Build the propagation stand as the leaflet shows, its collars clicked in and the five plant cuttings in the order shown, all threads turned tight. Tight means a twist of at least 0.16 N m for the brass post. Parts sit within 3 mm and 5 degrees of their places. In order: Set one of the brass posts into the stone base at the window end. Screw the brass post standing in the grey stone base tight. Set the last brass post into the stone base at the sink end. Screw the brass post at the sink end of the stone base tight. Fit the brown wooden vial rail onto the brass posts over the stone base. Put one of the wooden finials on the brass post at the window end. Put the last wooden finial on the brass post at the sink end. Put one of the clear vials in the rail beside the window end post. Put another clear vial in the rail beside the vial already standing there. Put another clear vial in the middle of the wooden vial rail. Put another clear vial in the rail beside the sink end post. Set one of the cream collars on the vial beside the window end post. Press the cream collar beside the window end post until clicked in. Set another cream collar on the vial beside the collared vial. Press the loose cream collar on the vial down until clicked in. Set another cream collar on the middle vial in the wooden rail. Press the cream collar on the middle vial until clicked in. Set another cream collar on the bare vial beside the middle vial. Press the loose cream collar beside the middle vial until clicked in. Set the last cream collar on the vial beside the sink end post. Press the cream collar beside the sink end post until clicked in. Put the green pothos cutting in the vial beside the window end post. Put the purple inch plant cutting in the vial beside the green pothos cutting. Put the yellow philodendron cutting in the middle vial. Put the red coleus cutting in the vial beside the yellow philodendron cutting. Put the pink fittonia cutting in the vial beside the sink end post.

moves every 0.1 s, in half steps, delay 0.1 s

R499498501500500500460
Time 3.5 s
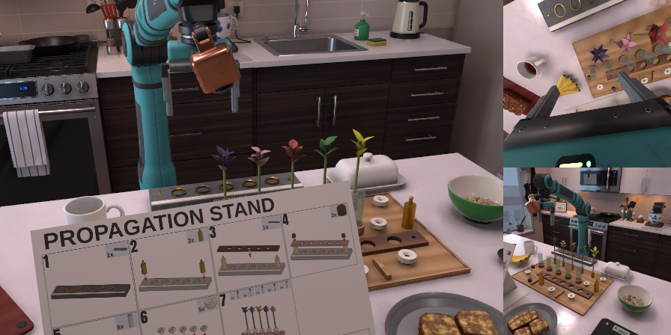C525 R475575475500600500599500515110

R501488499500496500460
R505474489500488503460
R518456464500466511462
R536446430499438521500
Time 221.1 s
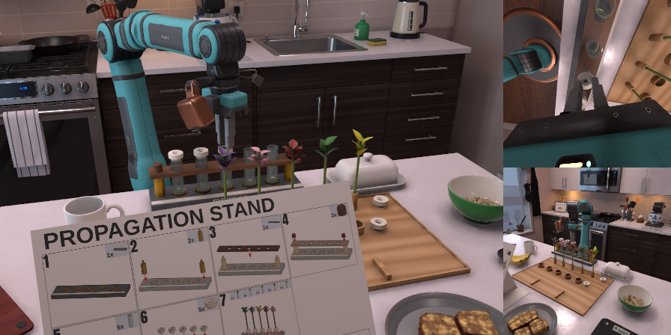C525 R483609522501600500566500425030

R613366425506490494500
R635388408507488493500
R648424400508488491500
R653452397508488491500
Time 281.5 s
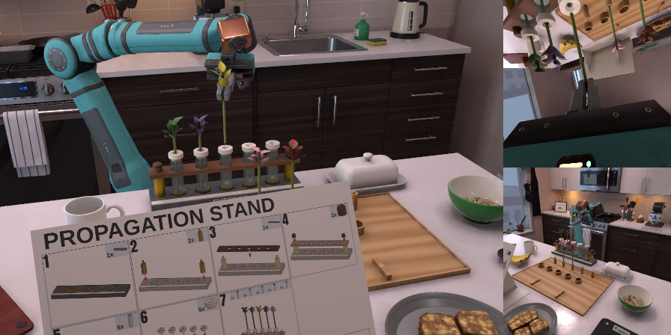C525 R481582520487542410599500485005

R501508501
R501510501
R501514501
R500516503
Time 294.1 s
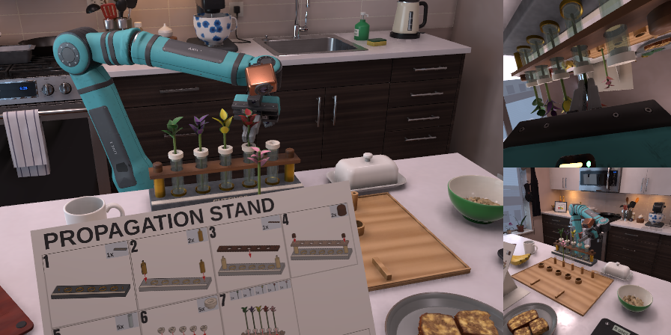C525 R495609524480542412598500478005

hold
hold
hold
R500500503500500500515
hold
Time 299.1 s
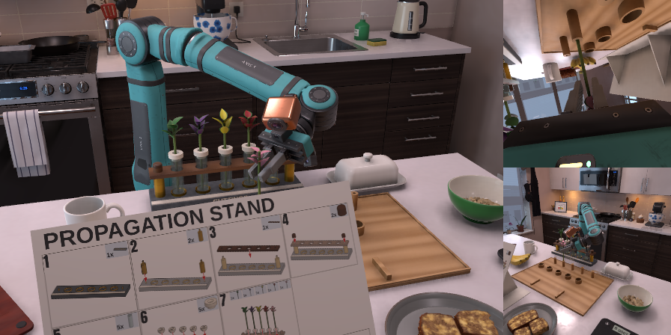C525 R499614485438542434573500432018

hold
R497498503500500500497
hold
R497498503500500500497
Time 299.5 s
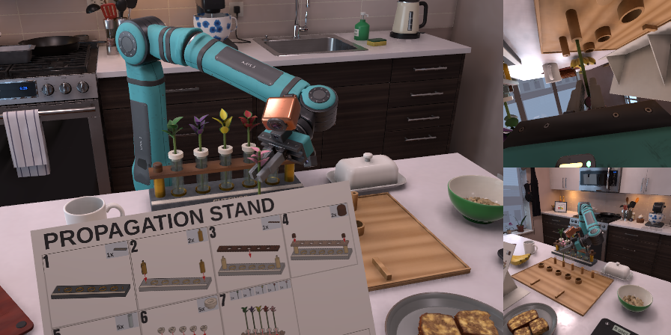C525 R499614485438542433573500432012

hold
R497496503500500500497
hold
hold
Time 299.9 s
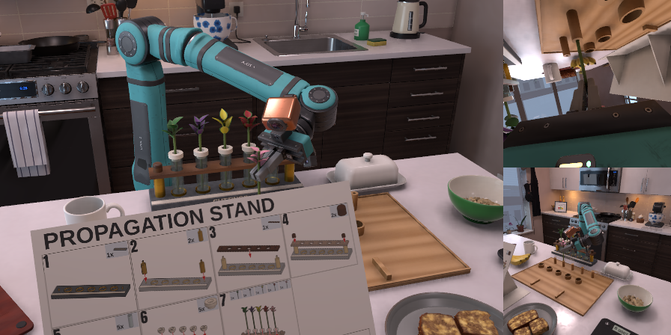C525 R499614485438542433573500432005

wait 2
R499488501499500499507
R499472501
R499436501
R499402504500498500500
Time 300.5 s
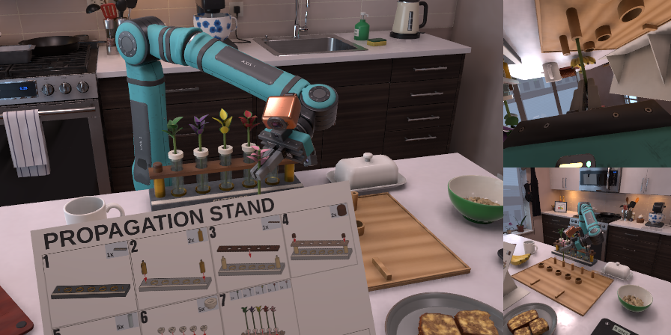C525 R499613485438542433573500432005

R500372520500492500500
R505360544500484500500
R513374585500470500500
R523400621500456500500
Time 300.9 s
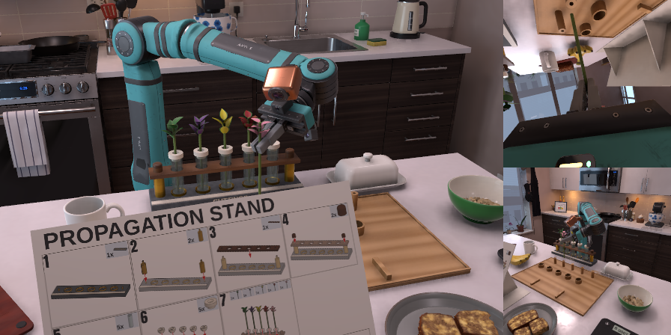C525 R500596488441542432575500434005

R531430651499444499500
R532454663499440499500
R532468655500442500500
R529480635500450500500
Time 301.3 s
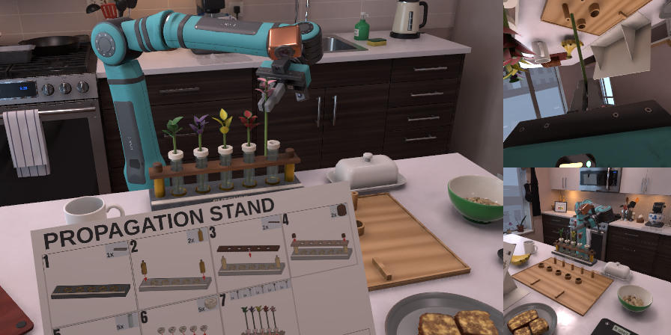C525 R505582508460542418590500456005

R521494594503464500500
R513508559501478499500
hold
hold
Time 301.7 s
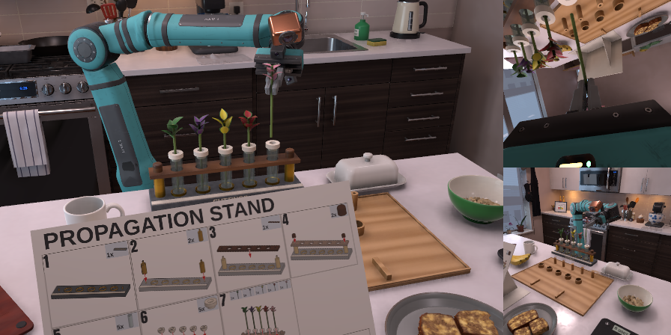C525 R509580526480542411598500478005

R500502506
hold
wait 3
R500498503
hold
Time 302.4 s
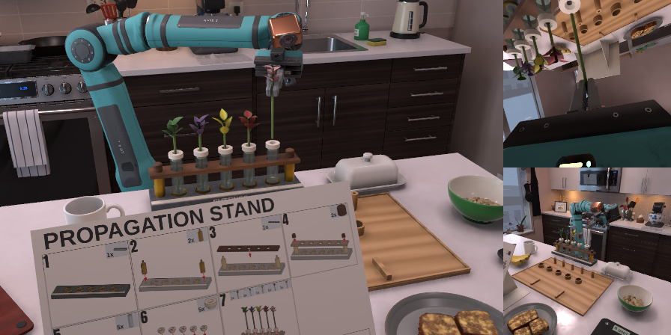C525 R509581527482542411598499480005

hold
R502502504
R500504506501500501500
R500508506
R499508504
R500510503
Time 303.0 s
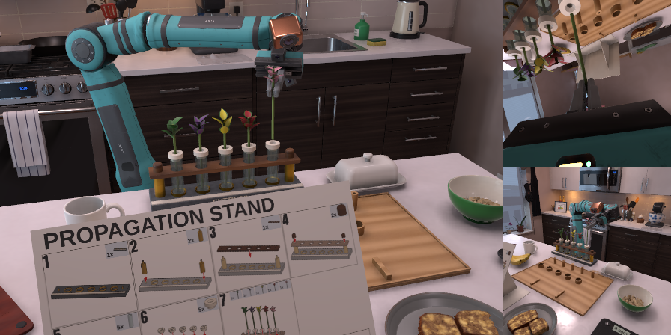C525 R509582528482542411598500480005

R500514503
R500518503
R499522501
R497524503
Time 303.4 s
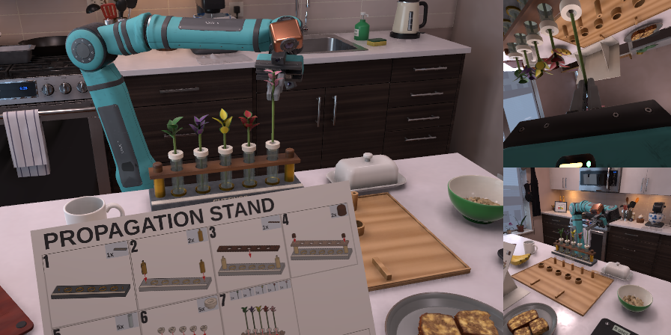C525 R510584528481542411598500480005

R497528503
R497538503
R500552503
R500564503
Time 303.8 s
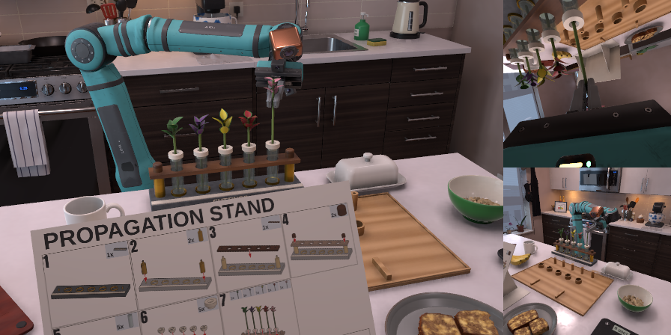C525 R509589528481542411598500480005

R500570503
R497572503
R497568503
R497556503
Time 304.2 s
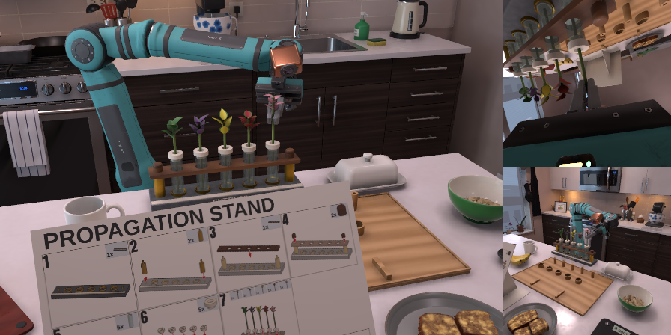C525 R510600528481542411598500480005

R500544503
R500528503
R500518503
hold
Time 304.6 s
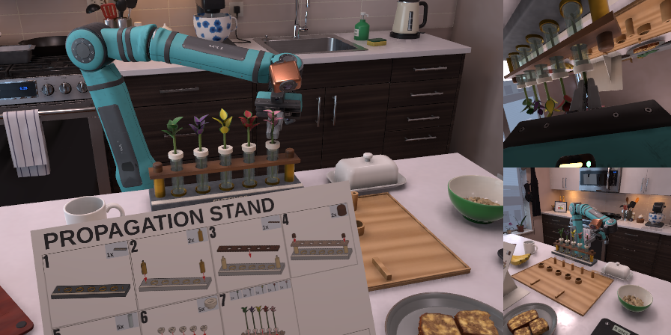C525 R509608528481542411598500480005

hold
hold
hold
R499498501500500500515
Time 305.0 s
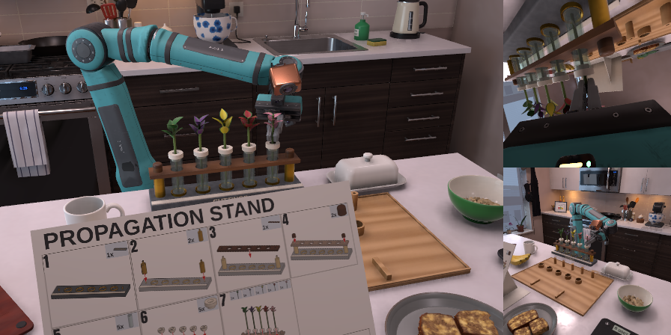C525 R510609528481542411598500480005

hold
hold
hold
R500498506
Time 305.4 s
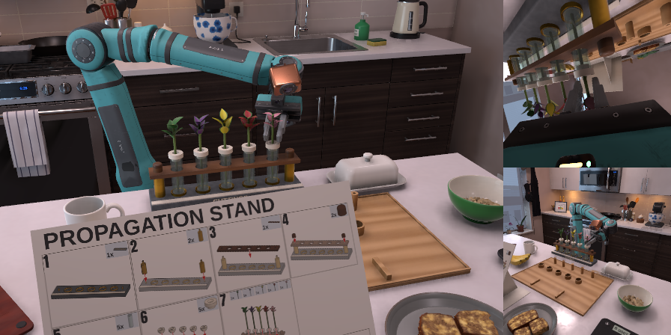C525 R510609528481543411598500480020

R500498511
R504498528
R508498549
R512494572
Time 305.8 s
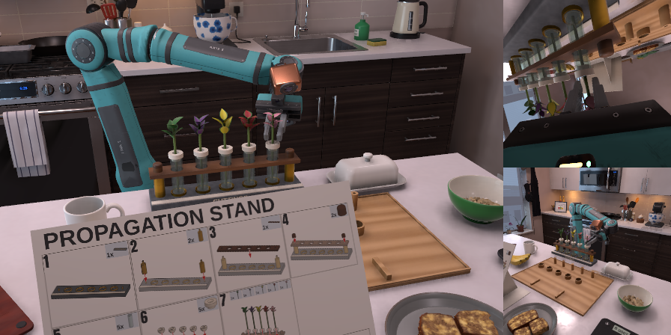C525 R510609530481542411598500480020

R515488589
R518472594500500500540
R518452594
R516444579
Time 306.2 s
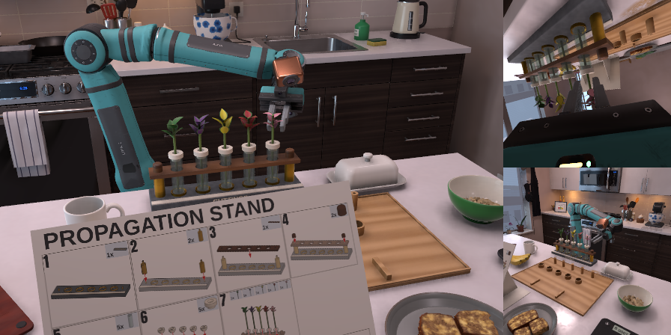C525 R513607543482542411598500480033

R510450556
R504466534
R500480517
hold
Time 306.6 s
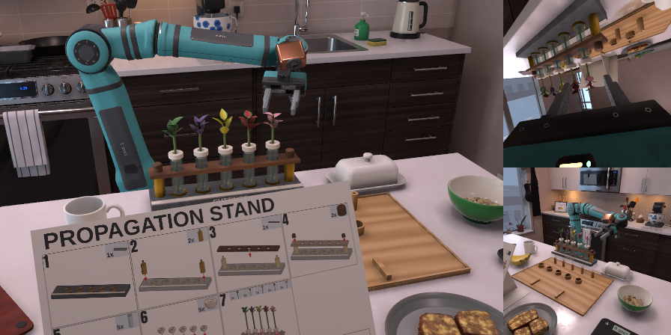C525 R514600552482542411598500480060

hold
hold
hold
hold
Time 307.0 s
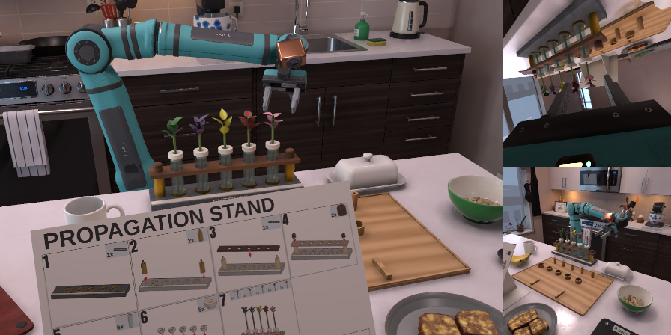C525 R514599552482542411598500480060

hold
hold
hold
hold
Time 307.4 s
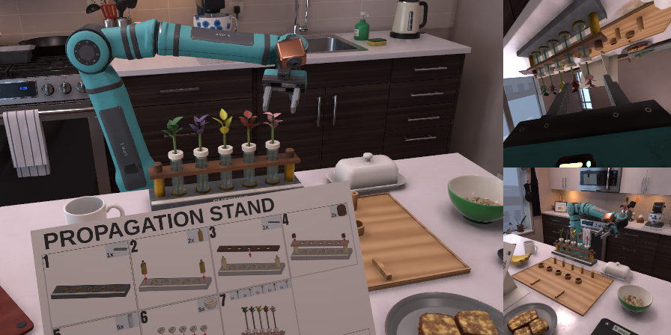C525 R514599552481542411598500480060

done
